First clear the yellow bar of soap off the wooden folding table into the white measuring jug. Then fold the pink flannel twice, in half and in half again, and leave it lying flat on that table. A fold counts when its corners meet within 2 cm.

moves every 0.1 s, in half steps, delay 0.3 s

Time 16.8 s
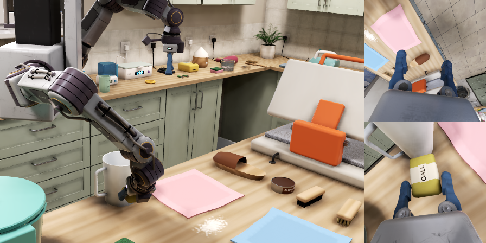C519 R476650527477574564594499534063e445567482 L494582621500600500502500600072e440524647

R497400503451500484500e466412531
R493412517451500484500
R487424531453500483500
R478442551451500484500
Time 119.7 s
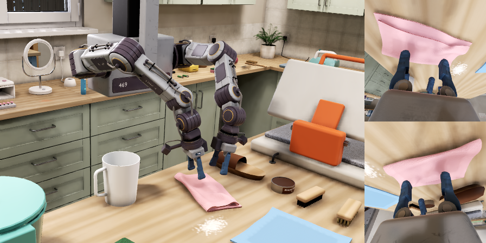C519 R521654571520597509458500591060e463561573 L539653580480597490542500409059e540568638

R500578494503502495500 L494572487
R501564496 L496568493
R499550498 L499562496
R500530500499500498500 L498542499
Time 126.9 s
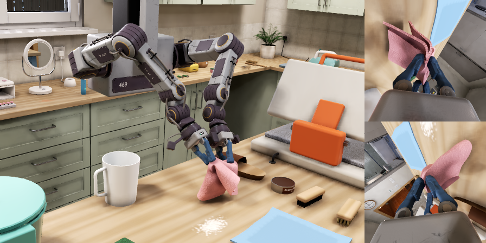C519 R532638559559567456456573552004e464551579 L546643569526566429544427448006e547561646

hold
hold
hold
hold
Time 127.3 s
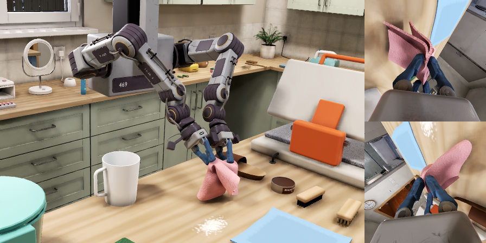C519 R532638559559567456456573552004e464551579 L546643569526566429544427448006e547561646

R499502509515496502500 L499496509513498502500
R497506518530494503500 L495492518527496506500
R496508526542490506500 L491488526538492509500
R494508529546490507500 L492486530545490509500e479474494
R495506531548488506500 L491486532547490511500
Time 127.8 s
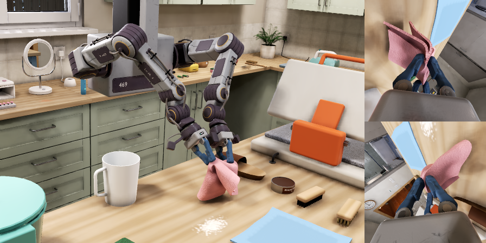C519 R532638559560568457456572553004e464551579 L546643570526567430544428447006e547561646

R495506531550488506500 L491486532547490511500
R495504531550488506500 L489486533547490511500
R493504531548488506500 L491486532547490511500
R493504531548488506500 L489484533547490511500
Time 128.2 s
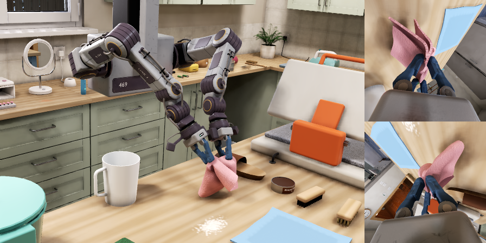C519 R531640564558579480450554567004e457551573 L545641574524583450551446433006e543555645

R493504531548488506500 L489484533547490511500
R492504530549488508500 L489484533547490511500
R492504530549488508500 L489484533547490511500
R492504530549488508500 L489482533545490511500
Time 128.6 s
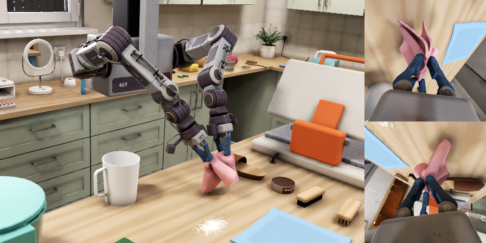C519 R530640569556583502444536575004e454553569 L544639579522593471556464425006e539554642

R494504529545490505500 L488482531543490510500
R496502520533492505500 L490486522531494507500
L493492512518496505500
hold
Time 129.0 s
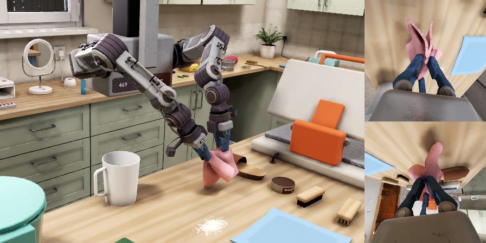C519 R528641574551580531438510578004e451561565 L542636585516599500562490422006e530555637

R501500502502500499500
L500500500
hold
R500500500
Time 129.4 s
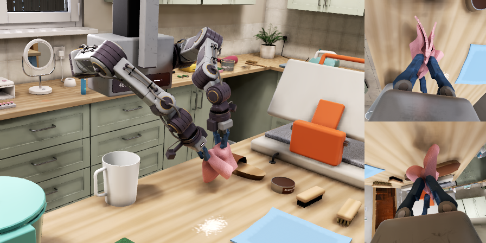C519 R528641576549577541436500577004e451563564 L541635587514599510564499423006e527556635

hold
hold
hold
hold
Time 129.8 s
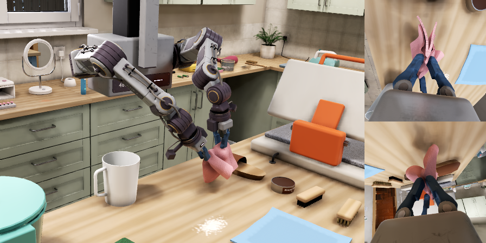C519 R528641576549577541436500577004e451563564 L541635587513598511564500423006e526556635

hold
hold
R500500500500500500537
hold
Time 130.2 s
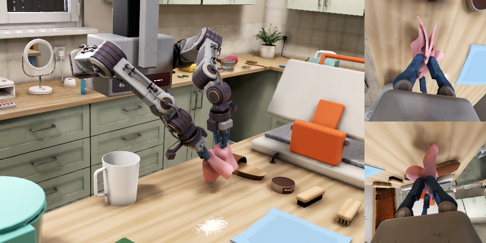C519 R528641576549577541436500577004e451563564 L541635587513598511564500423006e526556635

hold
hold
hold
hold
hold
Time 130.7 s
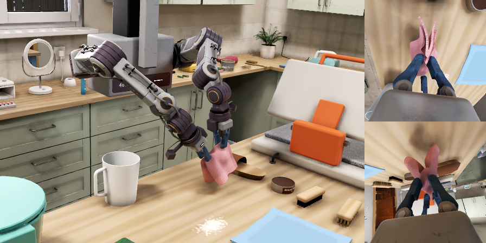C519 R528641576549577541436500577022e451563564 L541635587513599511564500423006e526556635

hold
hold
hold
hold
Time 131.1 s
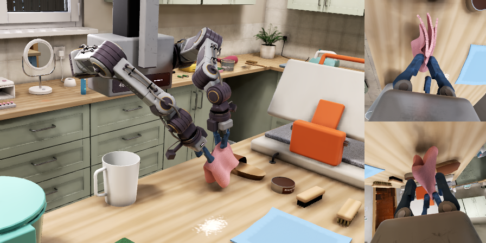C519 R528641576549577541436500577041e451563564 L541635587513599511564500423006e526556635

hold
hold
hold
hold
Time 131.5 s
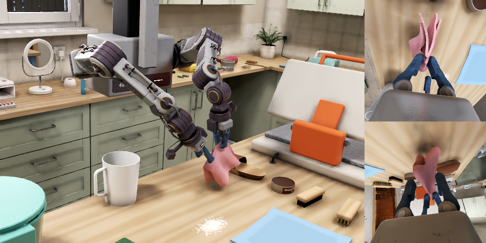C519 R528641576549577541436500577041e451563564 L541635587513598511564500423006e526556635

hold
hold
hold
hold
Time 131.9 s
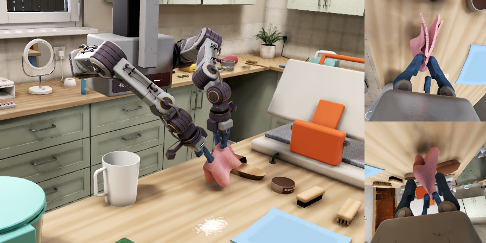C519 R528641576549577541436500577041e451563564 L541635587513599511564500423006e526556635

hold
hold
hold
hold
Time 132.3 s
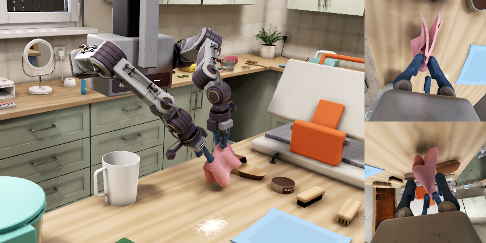C519 R528641576549577541436500577041e451563564 L541635587513599511564500423006e526556635

hold
hold
hold
hold
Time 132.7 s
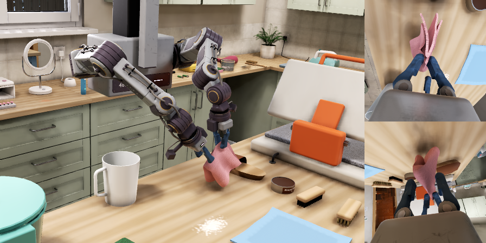C519 R528641576549577541436500577041e451563564 L541635587513599511564500423006e526556635

hold
hold
hold
hold
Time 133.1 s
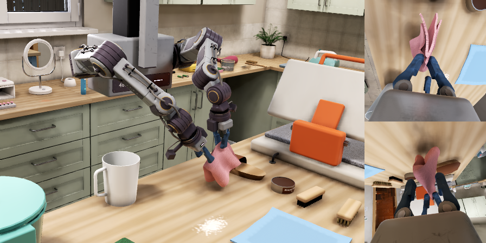C519 R528641576549577541436500577041e451563564 L541635587513599511564500423006e526556635

R501502496516494497508
R501504491529488493516
R502506487541482490500
R502506485543480489524
R502508487543480489500
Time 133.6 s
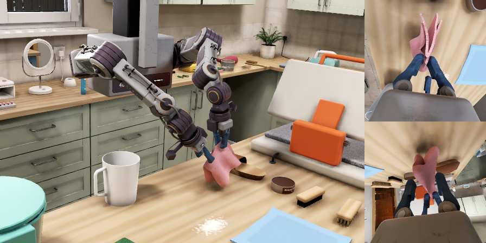C519 R528641576549573547434496575041e450566563 L541635587513598511564500423006e526556635

R503508489541482490517
R505510494535484491500
R506512500531486493500
R509514508524490495500
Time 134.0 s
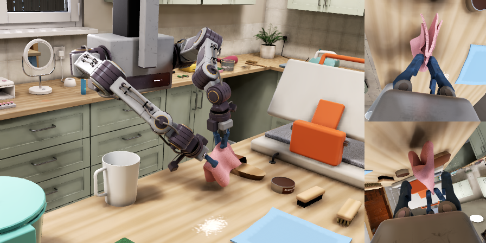C519 R529642574546557568426484565070e451580562 L541635587513598511564500423006e526556635

R511516515518494497500
R515518523
R517520528
R520520532
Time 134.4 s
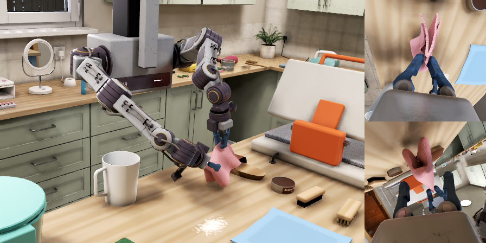C519 R530644574543546578421478557070e455591566 L541635587513598511564500423006e526556635

R518518530
R513514521
hold
hold
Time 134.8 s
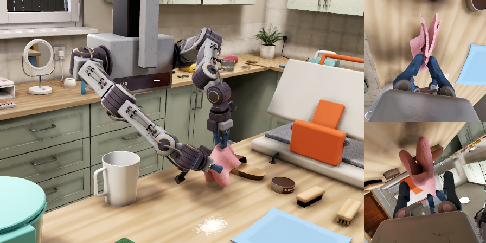C519 R532647578543543579421476556070e458596569 L541635587513598511564500423006e526556635

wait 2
R502502501500500500496
R502504501500500500485
R503506503
R503506503
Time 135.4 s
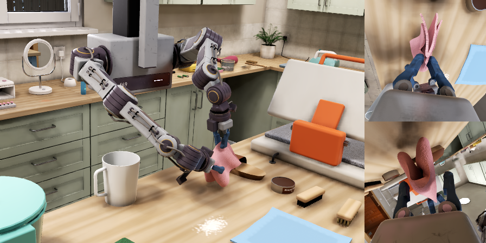C519 R534648580543543579421476556070e459597570 L541635587513598511564500423006e526556635

hold
hold
hold
R499502498500500500460
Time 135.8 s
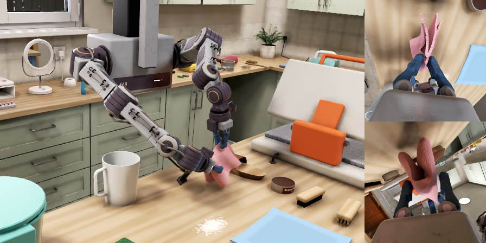C519 R534649581543543579421476556055e459598571 L541635587513599511564500423006e526556635

R500502500500500500460
R500500500500500500460
hold
R500500500500500500460
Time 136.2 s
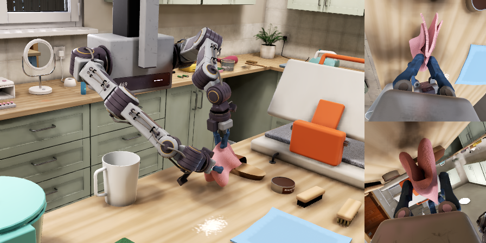C519 R534649581543543579421476556055e460598572 L541635587513598511564500423006e526556635

R500500500500500500490
R500500500500500500490
R500500500500500500490
R499500498500500500490
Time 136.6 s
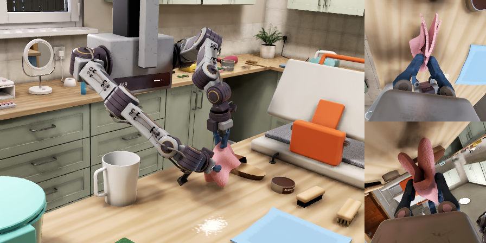C519 R534649581543543579421476556034e460598572 L541635587513599511564500423006e526556635

R499500498500500500490
R500500500500500500492
R500500500500500500494
R500500500500500500495
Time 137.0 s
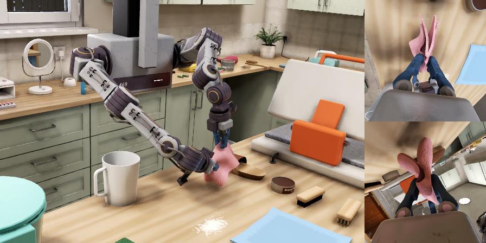C519 R534649581543543579421476556014e460598572 L541635587513599511564500423006e526556635

R500500500500500500495
R500500500500500500495
hold
hold
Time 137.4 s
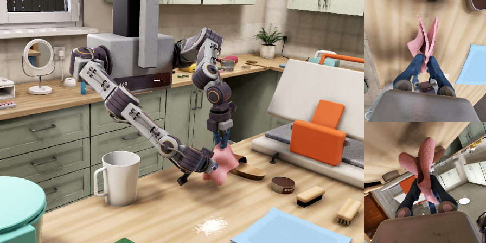C519 R534649581543543579420476556010e460598572 L541635587513599511564500423006e526556635

hold
hold
hold
hold
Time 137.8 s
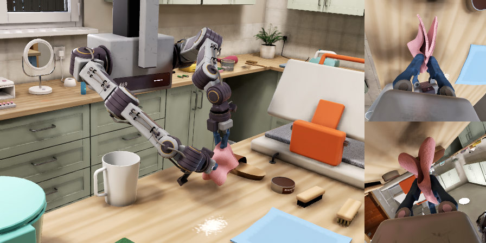C519 R534649581543543579420477556010e460598572 L541635587513599511564500423006e526556635

R501498489485506498500 L502502493494500500500
R500496479470512497500 L504504486487502500500
R499494469459516496500 L507506481479502500500
R496492466455518497500 L506508479477502501500
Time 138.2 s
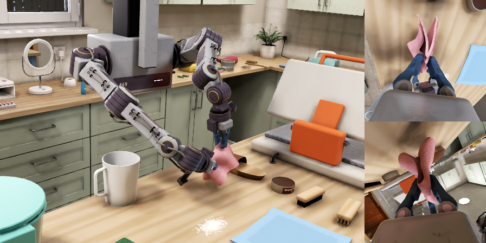C519 R534649581543543579420477556010e459597571 L541635587513599511564500423006e527556635

R495492464453518498500 L506508479475502501500
R495492464453518498500 L506506477475502501500
R497490463453518498500e482424489 L508506477475502501500
R498490465453518496500e486428496 L508506479475502499500
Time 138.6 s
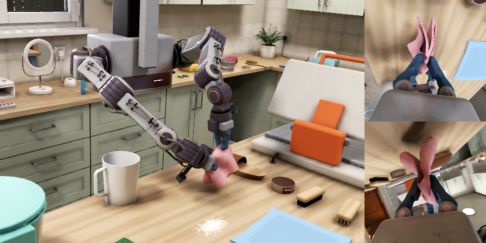C519 R534649577549555567424489564010e456587566 L542636585514599502564493423006e530555637

R498490465453518496500e487434500 L506508479474502497500
R498492467453518496500 L506508479472504496500
R499492469453518496500 L506508477471504494500
R499492471453518496500 L508508477469506493500e534506521
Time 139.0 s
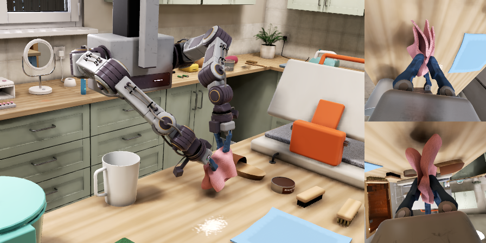C519 R534647572556569546431508572009e453574564 L543637581513598489563483424006e535555640

R499490471452518494500 L508510477465506490500
R500490473452516494500 L508510477462508486500
R501492475452516494500 L508510477460508485500
R499492475452516494500 L508510479460508485500
